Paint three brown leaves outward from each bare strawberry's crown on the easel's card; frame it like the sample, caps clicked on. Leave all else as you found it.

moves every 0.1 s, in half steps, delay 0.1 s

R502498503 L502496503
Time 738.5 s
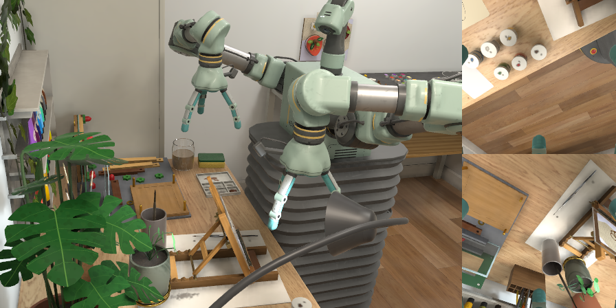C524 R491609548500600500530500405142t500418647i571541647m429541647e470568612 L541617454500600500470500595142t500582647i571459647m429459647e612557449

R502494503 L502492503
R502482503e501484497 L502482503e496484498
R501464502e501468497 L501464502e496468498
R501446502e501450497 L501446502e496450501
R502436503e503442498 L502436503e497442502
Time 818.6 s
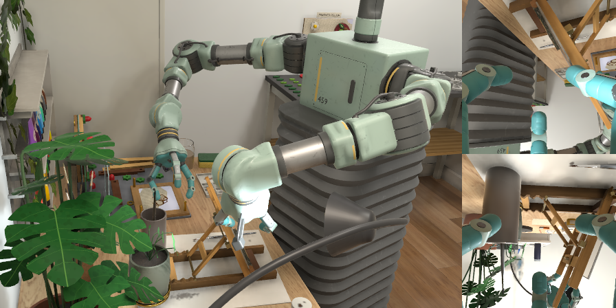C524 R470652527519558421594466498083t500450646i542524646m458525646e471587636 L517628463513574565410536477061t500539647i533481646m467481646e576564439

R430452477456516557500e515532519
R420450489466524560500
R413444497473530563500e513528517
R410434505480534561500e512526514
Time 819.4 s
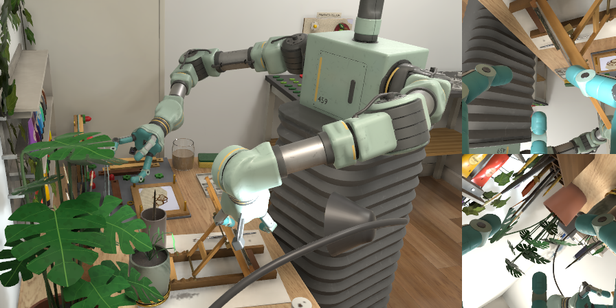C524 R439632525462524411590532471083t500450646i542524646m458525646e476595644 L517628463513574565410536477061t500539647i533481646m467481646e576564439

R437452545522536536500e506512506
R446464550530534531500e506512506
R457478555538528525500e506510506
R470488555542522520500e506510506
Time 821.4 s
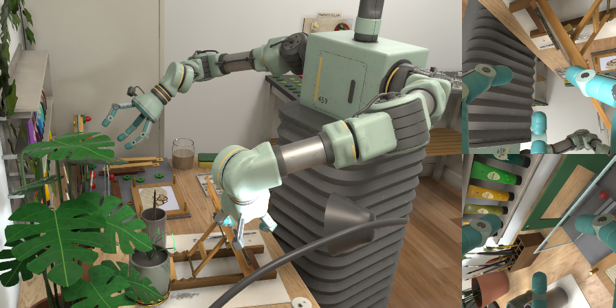C524 R429628559435564459562576519083t500450646i542524646m458525646e481599651 L517629463513575565410536477061t500539647i533481646m467481646e576564439

hold
R484504497505500485500t500507500i494497500m506496500
R465512493510500468500t500512500i489494500m510493500
R447516489515500454500t500512500m510494500
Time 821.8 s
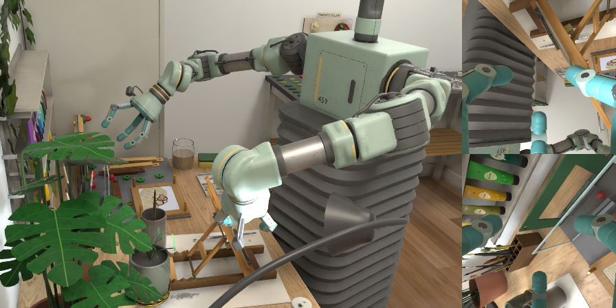C524 R427629559437567460565573521076t500453646i540523646m461523646e481599651 L517628463513575565410536477061t500539647i533481646m467481646e576564439

R445516487516500451500t500512500i490494500m510494500
R445516487516500451500t500512500i490494500m510494500
R447516487516500451500t500512500i490494500m510494500
R449516490515500452500t500503499i495497499m504498499
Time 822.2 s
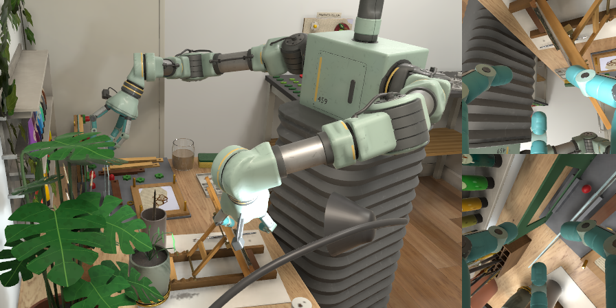C524 R417633557461586468584548526046t500469646i527516647m473516646e474596639 L517629463513575565410536477061t500539647i533481646m467481646e576564439

R451516490515500454500t500501500i498499500m501499500
R457516490513500460500t500504499i494497498m505497498
R463514492511500466500t500518494i479488490m520488491
R466512493510502470500t500503501i498499501m502499501
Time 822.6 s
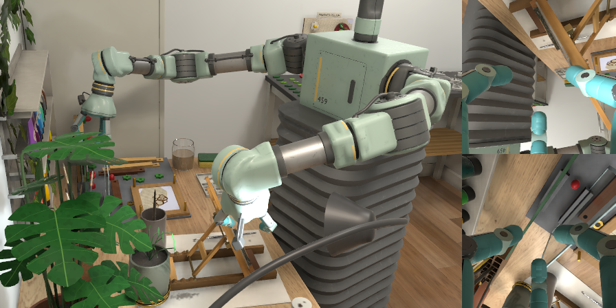C524 R409637555486596475593521530033t500475646i521512645m479512645e468592621 L517628463513575565410536477061t500539647i533481646m467481646e576564439

R476506496507502477500t500508497i490494496m510495496
Rt500493504i509506505m492505505
Rt500495502i507504503
R505498504
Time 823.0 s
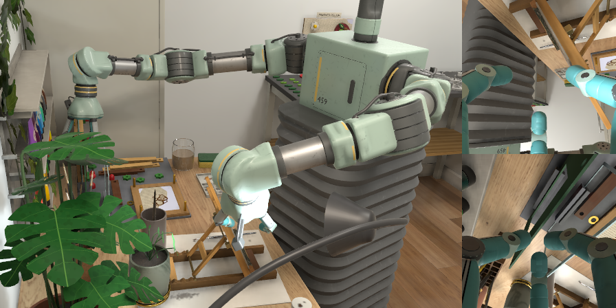C524 R405639554499598479595508530021t500480645i515509644m485509644e467587604 L517629463513574565410536477061t500539647i533481646m467481646e576564439

R505498504
hold
R504496499500500500500
R504498499m499500500
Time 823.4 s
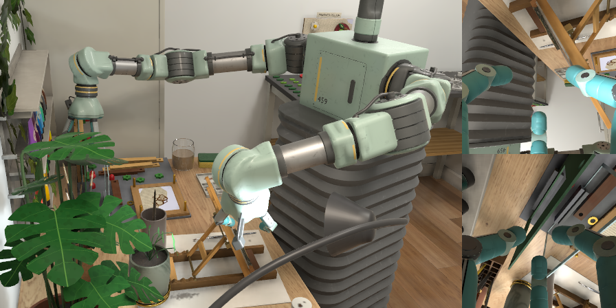C524 R405639554498598479595508530031t500476647i521512647m480512647e467588604 L517628463513575565410536477061t500539647i533481646m467481646e577564439

R505510497
R507524498
R506536496
R506538496
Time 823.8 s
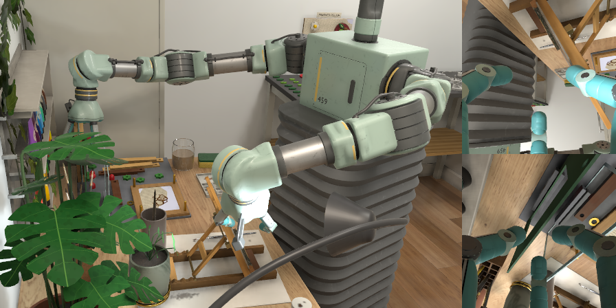C524 R405642554499598479595508530032t500476647i521512647m479512647e467588603 L517628463513574565410536477061t500539647i533481646m467481646e576564439

R504538493
R505536491
R504524493
R505510497
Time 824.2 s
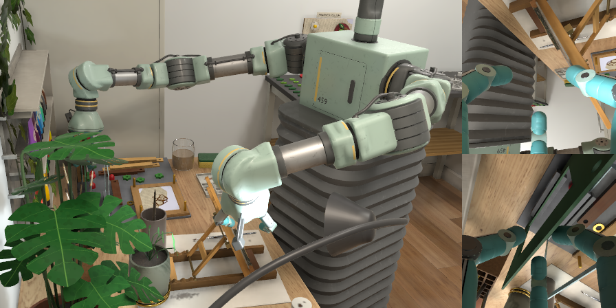C524 R405649552499598479595508530032t500476647i521512647m479512647e467592601 L517628463513574565410536477061t500539647i533481646m467481646e576564439

hold
hold
hold
hold
hold
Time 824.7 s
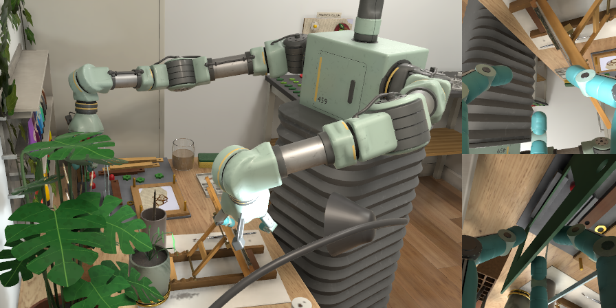C524 R405650552498598479595508530032t500476647i521512647m479512647e468593601 L517628463513574565410536477061t500539647i533481646m467481646e576564439

R506496502
R508494502
hold
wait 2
Rt500504500i496498500m504498500
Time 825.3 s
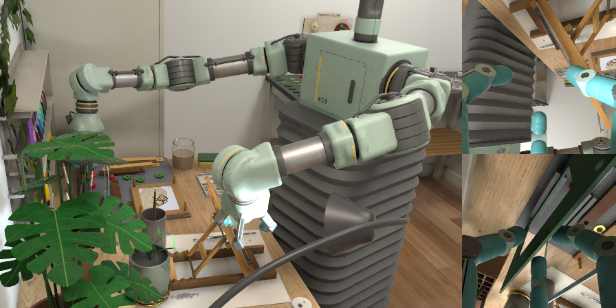C524 R406650552498598479595508530032t500476647i521512647m479512647e468593601 L517628463513574565410536477061t500539647i533481646m467481646e576564439

Rt500505500m505497500
Rt500505500i495497500
Rt500505500i495497500m505497500
Rt500505500i495497500m505497500
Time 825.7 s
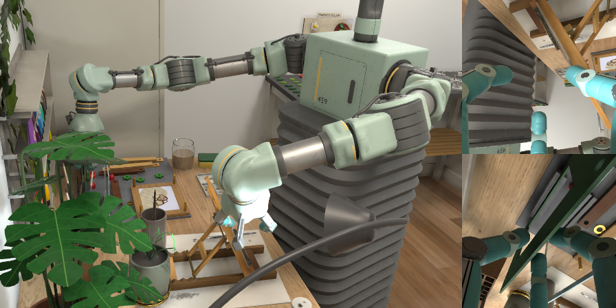C524 R406650552498598479595508530022t500481647i516510647m483509647e468593601 L517628463513574565410536477061t500539647i533481646m467481646e576564439

Rt500505500i495497500m505497500
Rt500505500i495497500m505497500
Rt500505500i495497500m505497500
Rt500505500i495497500m505497500
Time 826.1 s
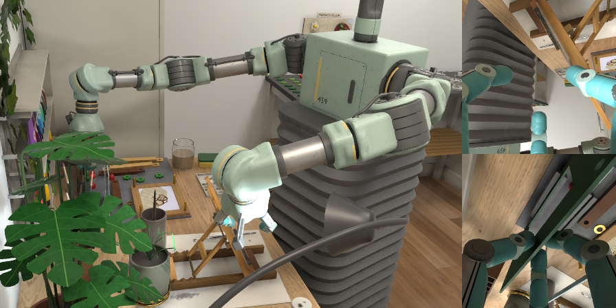C524 R406650552498598479595508530009t500487647i511506647m489506647e468593601 L517628463513574565410536477061t500539647i533481646m467481646e576564439

Rt500501500i495497500m506497500
Ri494496499m501499499
Rt500513492i485491489m515491489
Rt500526484i473484476m527484476
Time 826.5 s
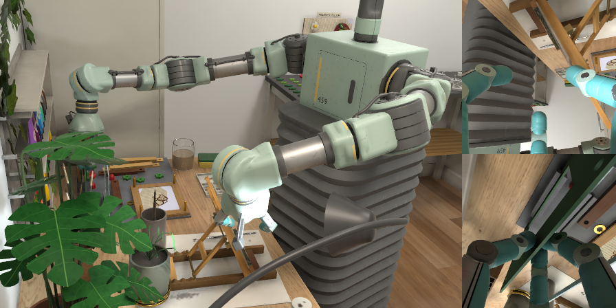C524 R406649552498598479595508530003t500488647i506504648m492505647e468593601 L517628463513574565410536477061t500539647i533481646m467481646e576564439

Rt500533476i467480464m535479464
Rt500530478i467480465m534480465
hold
hold
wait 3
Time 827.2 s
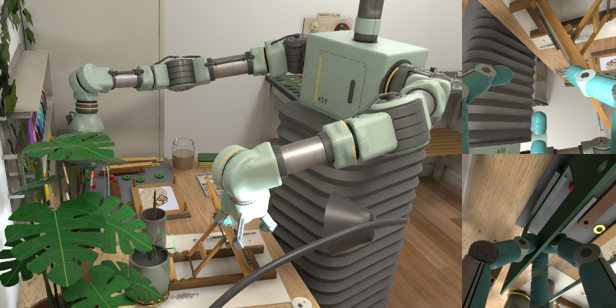C524 R406650552499598479595508530000t500491646i504504646m495504645e468593601 L517628463513574565410536477061t500539647i533481646m467481646e576564439

R506494502
R506480502
R506464502
R506450502
R508446502499500502500
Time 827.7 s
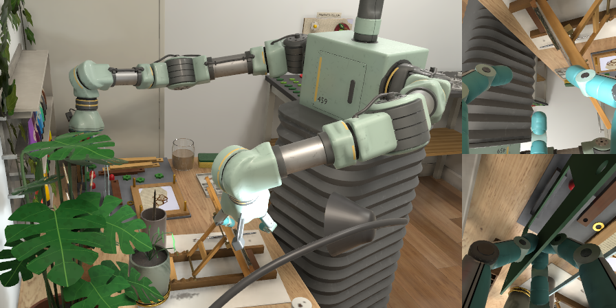C524 R406646552499598479595508530000t500491646i504504646m495504645e467592602 L517628463513574565410536477061t500539647i533481646m467481646e576564439

R517450506496500511500
R529456509494500519500t500529479
R543460516491500527500
R551456517490500532500
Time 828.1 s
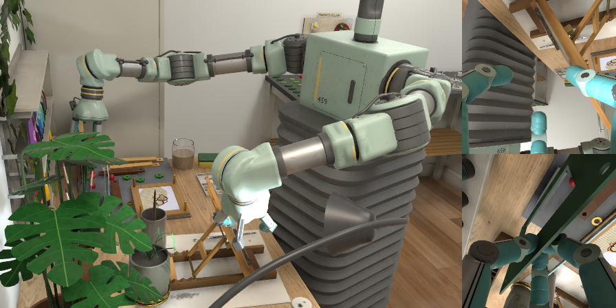C524 R408639553491597477594515530000t500492645i504504646m495504645e467591610 L517629463513574566410536477061t500539647i533481646m467481646e576564439

R559454519488500536500
R562456518487500540500
R562460518486500542500
R558470515486500542500
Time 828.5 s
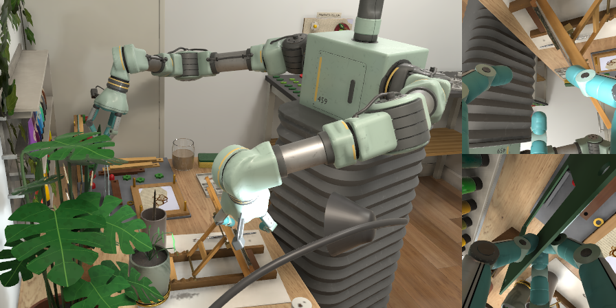C524 R417631557470591471588538527000t500492645i504504646m495504645e471593630 L517628463513574565410536477061t500539647i533481646m467481646e576564439

R555482513486498542500
R550492514486498542500
R550494514486498544500
R550496514486500544500
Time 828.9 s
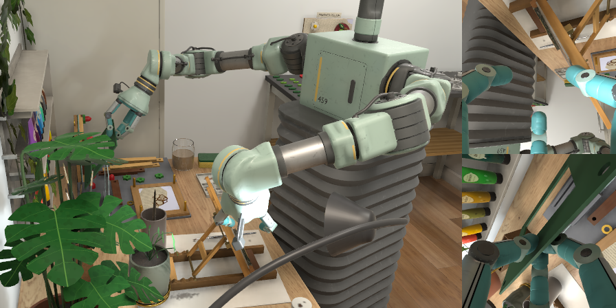C524 R425628559448577464575562524000t500492645i504504646m495504645e477595645 L517628463513574565410536477061t500539647i533481646m467481646e576564439

R548496513486500544500
R546498513486500542500
R546500513486500544500
R548510513486500544500
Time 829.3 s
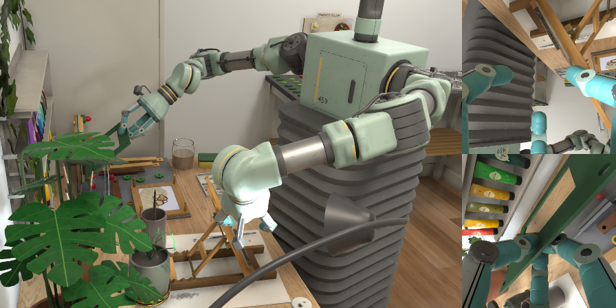C524 R433628561430558458557581518000t500492645i504504646m495504645e483598655 L517628463513574565410536477061t500539647i533481646m467481646e576564439

R550522514486500544500
R549536516486500544500
R553546517488500544500
R565548519489500541500
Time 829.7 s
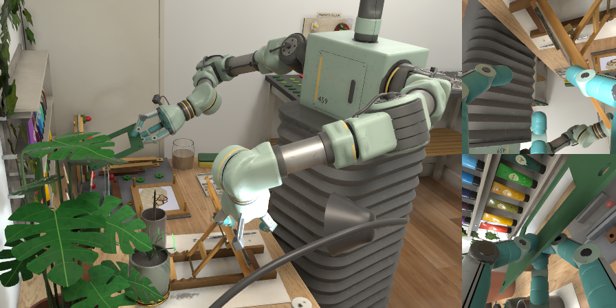C524 R441632564418535454534594510000t500492645i504504646m495504645e490604660 L517628463513574565410536477061t500539647i533481646m467481646e576564439

R579544523491500533500
R592538528492500525500
R594542528494500517500
R581560522e542544507
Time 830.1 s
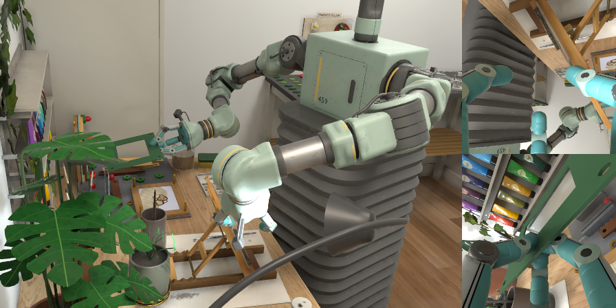C524 R454640568413516453516599505000t500492645i504504646m495504645e498614664 L517628463513574565410536477061t500539647i533481646m467481646e576564439

R562578516e536544499
R549592512e534546492
R545596510
R546598508
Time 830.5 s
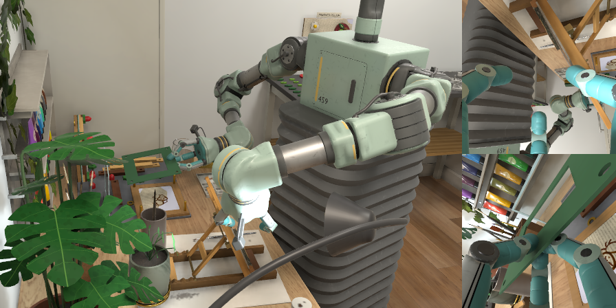C524 R465653571413514453513599504000t500492645i504504646m495504645e506622665 L517628463513574565410536477061t500539647i533481646m467481646e576564440

R541590509
R530560505
hold
hold
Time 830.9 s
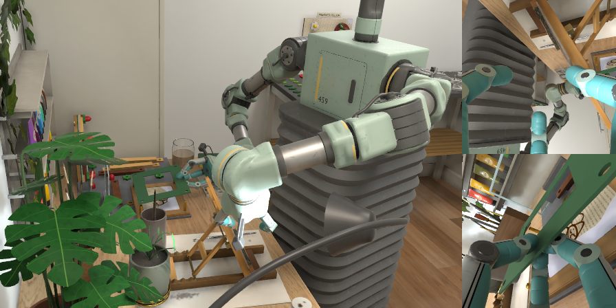C524 R471668572413514453513599504000t500492645i504504646m495504645e513630663 L517628463513575565410536477061t500539647i533481646m467481646e576564440

hold
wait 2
R499496502
R497498501
hold
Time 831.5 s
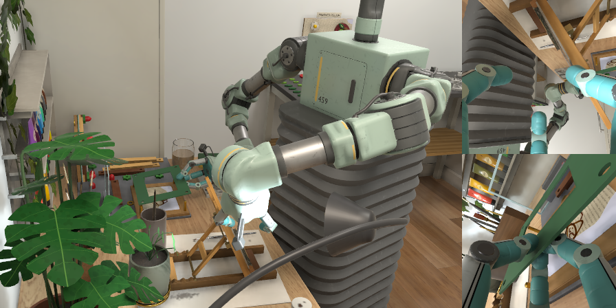C524 R471668572413514453513599504000t500492645i504504646m495504645e513630663 L517628463513574565410536477061t500539647i533481646m467481646e576564440

hold
hold
hold
R501504498500500506500
R501512498501500511500
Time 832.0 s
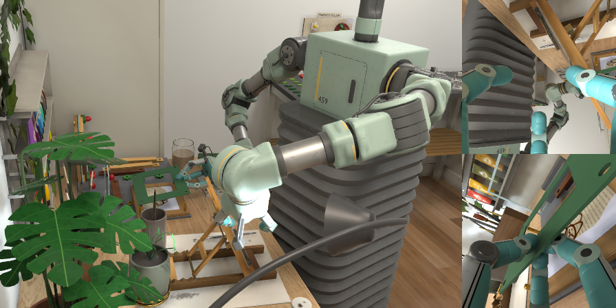C524 R471668572413514453513599504000t500492645i504504646m495504645e513630663 L517628463513574565410536477061t500539647i533481646m467481646e576564440

R501518498500500513500
R503518499501500511500
R503516499
R502512501
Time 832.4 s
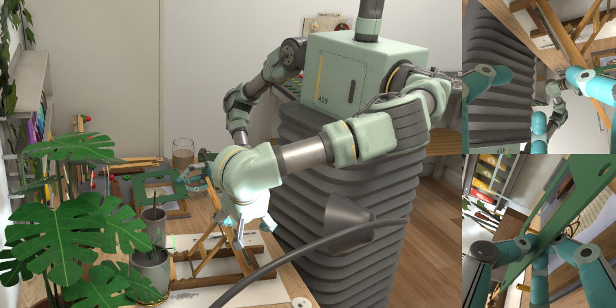C524 R471671572412508453507600505000t500492645i504504646m495504645e514633661 L517628463513574565410536477061t500539647i533481646m467481646e576564440

R502510501
R504508501501500498500
R506508502501500496500
R506506502502500494500
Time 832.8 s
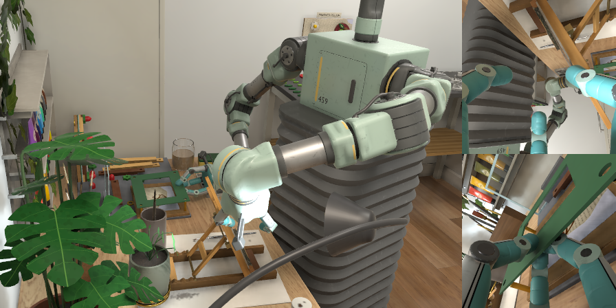C524 R471673572412508453506600505000t500492645i504504646m495504645e515634660 L517628463513574565410536477061t500539647i533481646m467481646e576564440

R506504502502500494500
R504504501502500494500
R504504501502500492500
R502506501502500492500
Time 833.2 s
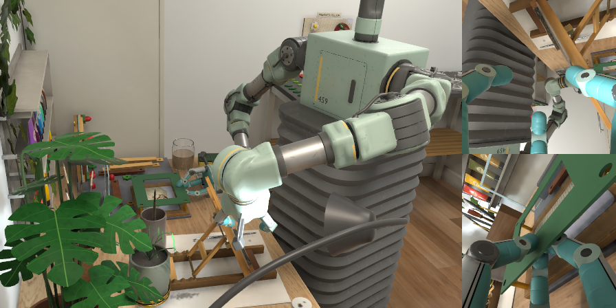C524 R471674572412511453509599506000t500492645i504504646m495504645e515634660 L517628463513574565410536477061t500539647i533481646m467481646e576564440

hold
hold
hold
R502502501500500500500
R502498501499500504500
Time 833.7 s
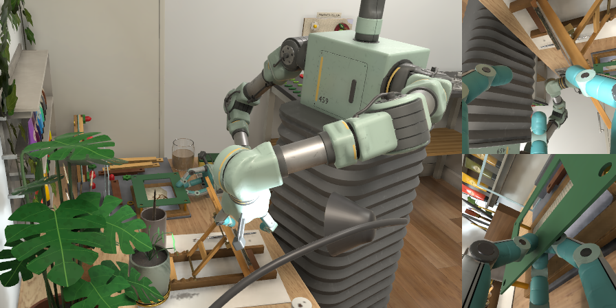C524 R471675572413513453511599506000t500491646i504504646m495504645e515633661 L517628463513575565410536477061t500539647i533481646m467481646e576564440

R502494501498500508500
R502490501497500510500
R502484501
R502480501
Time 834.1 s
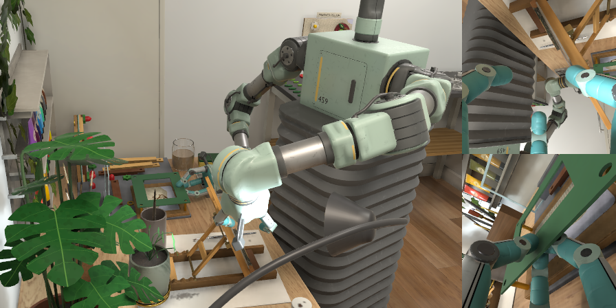C524 R471674572412509453508600505000t500492645i504504646m495504645e515634660 L517629463513574565410536477061t500539647i533481646m467481646e576564440

R502476501499500502500
R502478501
R502484501
hold
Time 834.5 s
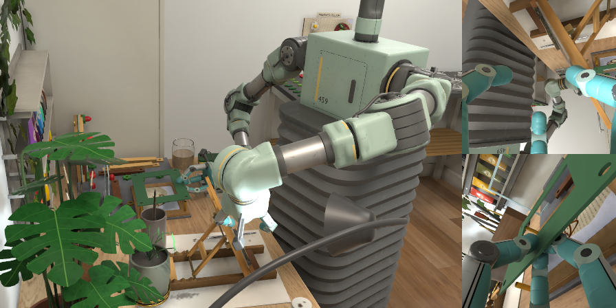C524 R471671572412508453506600505000t500492645i504504646m495504645e515633661 L517628463513574565410536477061t500539647i533481646m467481646e576564440

hold
hold
R500504500
R500512500
R500516500
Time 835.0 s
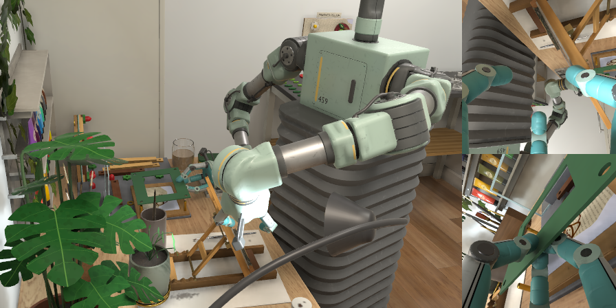C524 R471671572412508453506600505000t500492645i504504646m495504645e515633661 L517628463513574565410536477061t500539647i533481646m467481646e576564440

R502514501
R504510501
R506508502501500496500
R506506500502500494500e491498495
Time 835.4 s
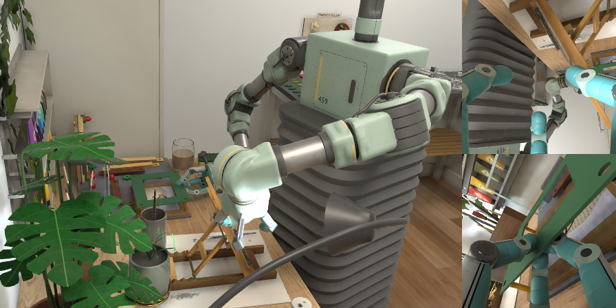C524 R471673572412508453506600505000t500492645i504504646m495504645e516634660 L517628463513574565410536477061t500539647i533481646m467481646e576564440

R506506500502500492500
R504506501502500492500
R502506501502500492500
hold
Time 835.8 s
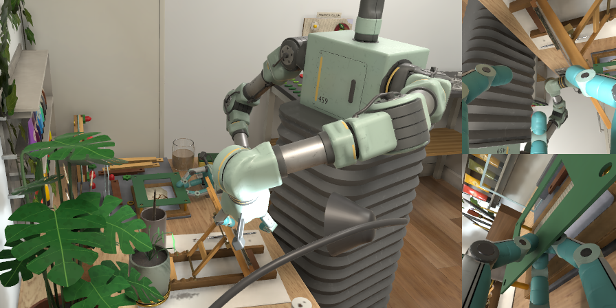C524 R471675572412511453510599506000t500492645i504504646m495504645e515634660 L517628463513575565410536477061t500539647i533481646m467481646e576564440

hold
hold
R502502501500500500500
R502498501499500504500
R502494501498500506500
